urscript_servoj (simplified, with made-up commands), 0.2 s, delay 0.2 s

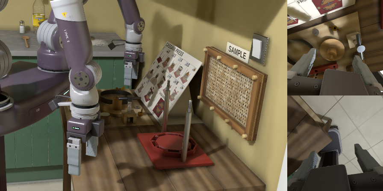R joints -7 2 44 118 0 16 7, 312 -159 142, 0 0 -100, 0 -100 0, 94. L joints 61 21 23 107 0 30 -58, 234 499 167, 0 0 -100, 5 -100 0, 94. Torso joints 748. Base. Camera 653 -962 624, -23 92 -33, 96 26 7
right: servoj([-0.1173, 0.0371, 0.7593, 2.0618, -0.0036, 0.2842, 0.1207])
right: rq_move(0)
left: servoj([1.0609, 0.3633, 0.4055, 1.8595, 0.0005, 0.5154, -1.0149])
left: rq_move(0)
set_torso([0.748])
set_base([0.000, 0.000, 0.0000])

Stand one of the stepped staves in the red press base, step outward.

left: servoj([1.2025, 0.2921, 0.4476, 1.9563, 0.0063, 0.4478, -0.5605])
set_base([0.000, 0.000, -0.0006])
